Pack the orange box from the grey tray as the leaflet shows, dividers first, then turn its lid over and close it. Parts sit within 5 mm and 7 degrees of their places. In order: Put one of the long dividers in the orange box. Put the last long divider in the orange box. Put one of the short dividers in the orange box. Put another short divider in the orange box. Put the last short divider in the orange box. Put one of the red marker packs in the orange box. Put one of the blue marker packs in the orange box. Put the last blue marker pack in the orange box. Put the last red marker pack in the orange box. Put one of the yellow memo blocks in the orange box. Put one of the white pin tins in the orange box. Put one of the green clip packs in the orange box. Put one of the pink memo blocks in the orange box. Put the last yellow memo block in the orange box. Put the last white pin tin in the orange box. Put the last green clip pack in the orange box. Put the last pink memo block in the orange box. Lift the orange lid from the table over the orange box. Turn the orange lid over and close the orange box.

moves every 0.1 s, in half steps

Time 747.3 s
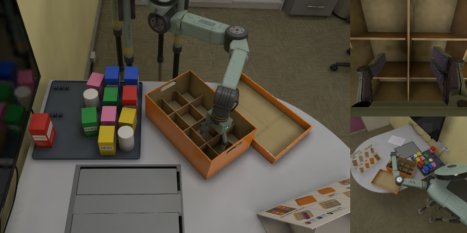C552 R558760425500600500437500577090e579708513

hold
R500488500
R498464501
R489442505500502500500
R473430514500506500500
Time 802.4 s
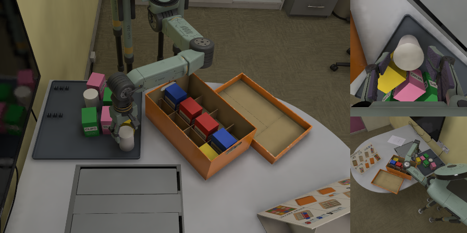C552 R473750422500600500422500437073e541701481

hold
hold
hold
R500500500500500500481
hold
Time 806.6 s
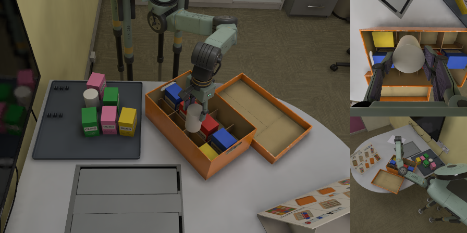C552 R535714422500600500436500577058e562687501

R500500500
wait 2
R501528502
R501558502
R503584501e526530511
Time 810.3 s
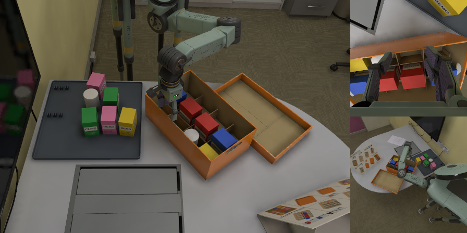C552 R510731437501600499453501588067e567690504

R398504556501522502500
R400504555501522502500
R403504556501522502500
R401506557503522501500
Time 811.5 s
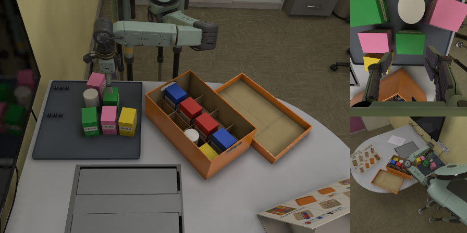C552 R454734469500600500495500600067e542685487

R488500506500504500500
hold
hold
R502500499501500502517
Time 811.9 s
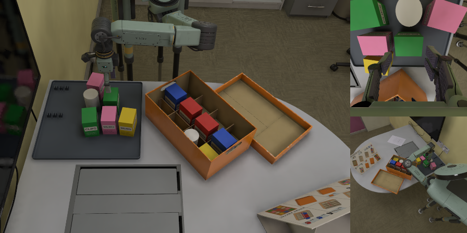C552 R453734469500600500496500600067e541685487

hold
hold
hold
hold
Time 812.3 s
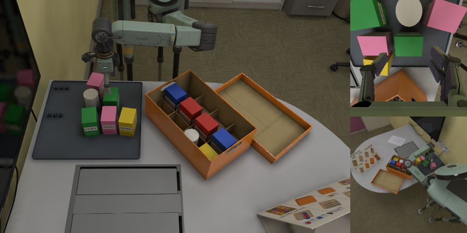C552 R454734469500600500496500600084e541685487

hold
R500502500
R498520501
R498544501
R500562500
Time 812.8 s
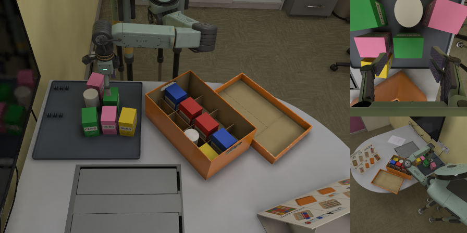C552 R453738469500600500496500600084e542687486

R500566500
R500558500
R500546500
R500524500
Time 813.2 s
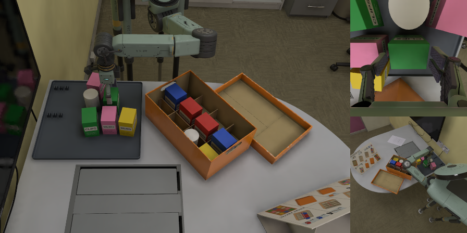C552 R453750469500600500496500600084e542692484

R500510500
hold
hold
R500500500500500500488
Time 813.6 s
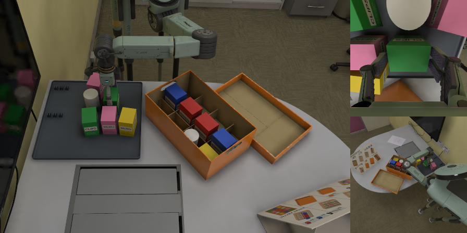C552 R453751469500600500496500600084e543693484

hold
hold
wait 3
R500500500500500500496
hold
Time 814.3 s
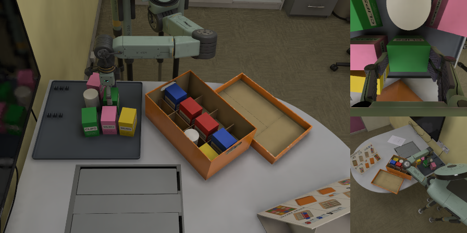C552 R453751469500600500496500600075e543693484

hold
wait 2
R500472500
R500442500
R500418500e493470508
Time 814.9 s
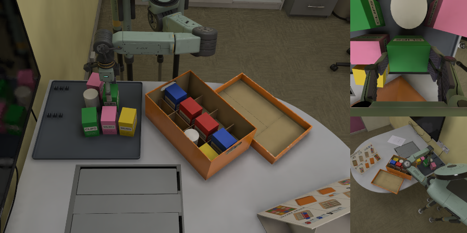C552 R453746469500600500496500600075e542690485

R502414499e491470509
R502410499500498500500
R506410499
R522414495502492499500
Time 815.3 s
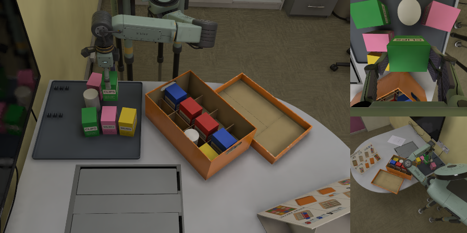C552 R454725469500600500495500600075e541683488

R542418490503486501500
R566440484504476503500
R587458481505470502500
R602478475507466501500
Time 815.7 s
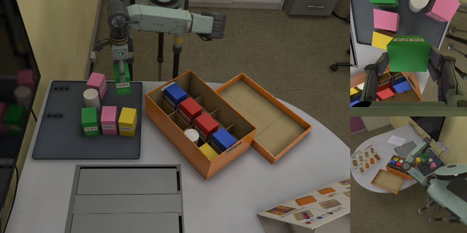C552 R470713465498600503476496597075e549679495

R604492476507464501500
R606498475507464501500
R604496476505464502500
R602496475505464502500
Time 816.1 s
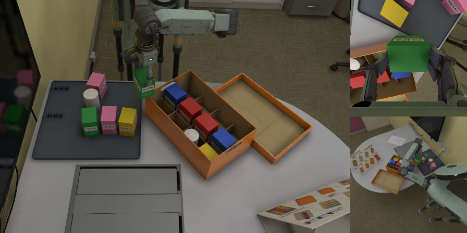C552 R492712460495600507452491587075e563681504

R598498477507466501500
R579498482505472502500
R556498487503480501500
R528498493
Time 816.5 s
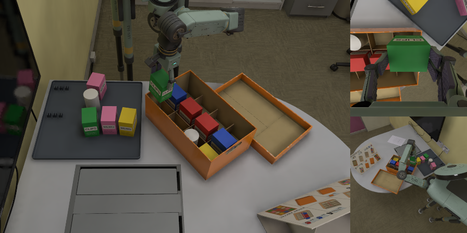C552 R507712457492599509437488577075e570683512

hold
hold
hold
R500528500
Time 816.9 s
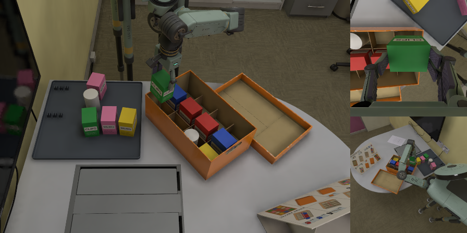C552 R507712456492599509437488577075e570683512

R501558502
R501584502
R501588502
R501594502
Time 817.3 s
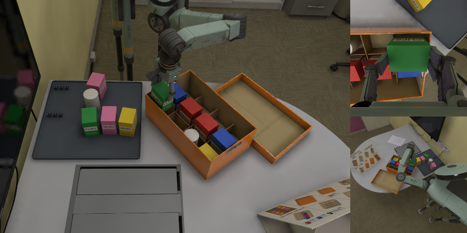C552 R507730457492599509437488577075e574691512

R500590500
R500584500
R500576500
R500558500
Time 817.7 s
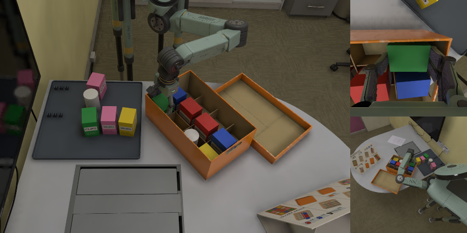C552 R507747457492599509437488577075e577699512

R500536500
R501514502
hold
R500500500
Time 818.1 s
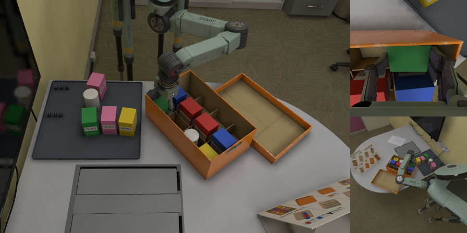C552 R507750457492599509437488577075e578702512

R500500500502500499500
hold
R500500500500500500510
R500500500500500500505
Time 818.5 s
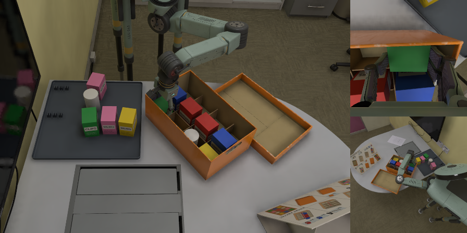C552 R507750457492599509437488577076e578702512

hold
hold
R500500500503498501500
R498496501508500507500
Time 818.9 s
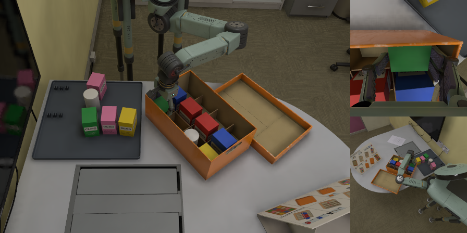C552 R507750457492599510437487576080e577702512

R497492504516500514500
R497488504521500519500
R501488502522500518500
R500488500522500516500e495508489
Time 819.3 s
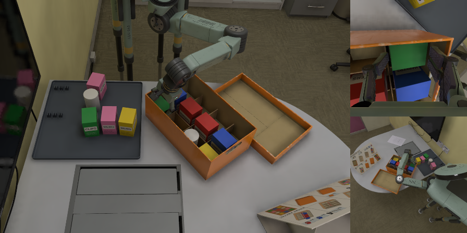C552 R507748457480595524440468573080e577706510

R498490501522500516500e495492494
R498486501e495482498
R500480500505500504500
R500462500
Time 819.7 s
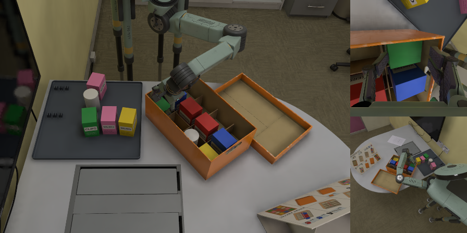C552 R507745457474591532442459570080e576703510

R498442501
R490426498497504499500
R479422495495508498500
R453436488491516496500
